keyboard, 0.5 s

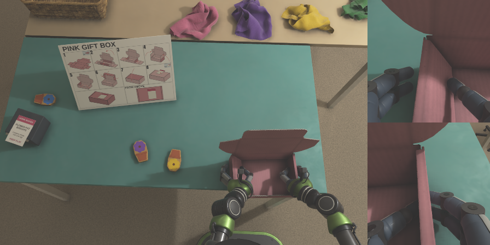R 424 1283 293, 7 69 72, 100 -8 -2, 3, tips 0 -16 143, 12 5 145, -12 4 145. L 189 1265 291, -7 66 75, 100 8 3, 45, tips 0 34 146, 12 -29 147, -12 -28 147. Base. Camera 1309, 0 93 36, 100 0 0

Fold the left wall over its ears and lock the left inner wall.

R> x3 L> a4 f3 l2 x8 index 0 6 0 middle 0 6 0
